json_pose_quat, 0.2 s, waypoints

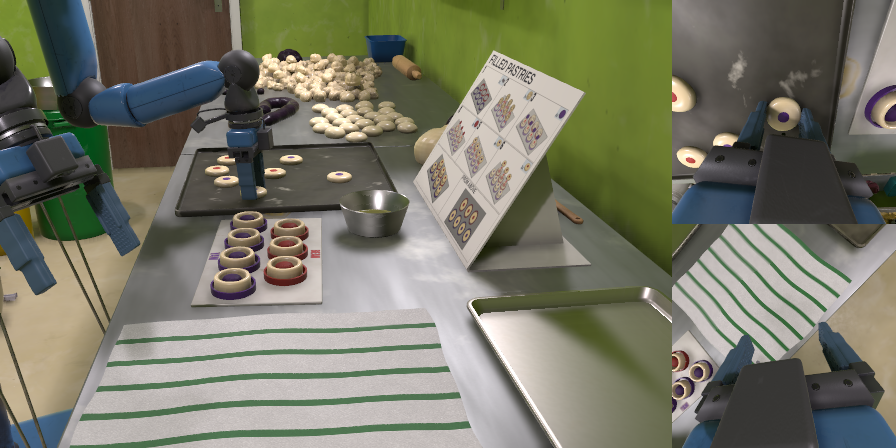R 395 -478 171, 50 -27 -82, -48 -88 0, 94. L 448 168 26, 6 -1 -100, -12 -99 0, 48. Base. Camera 681 -1099 456, -5 93 -37, 100 5 -1
{"right": {"position": [0.395, -0.478, 0.171], "rotation": [0.073, 0.925, -0.236, 0.287], "gripper": 0.094}, "left": {"position": [0.448, 0.168, 0.026], "rotation": [0.002, 0.998, -0.063, 0.032], "gripper": 0.048}, "base": [0.000, 0.000, 0.000]}

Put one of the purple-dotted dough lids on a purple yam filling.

{"right": {"rotation": [0.070, 0.927, -0.231, 0.286]}, "left": {"position": [0.450, 0.143, 0.060], "rotation": [0.000, 0.998, -0.059, 0.035]}, "base": [0.000, -0.001, 0.000]}
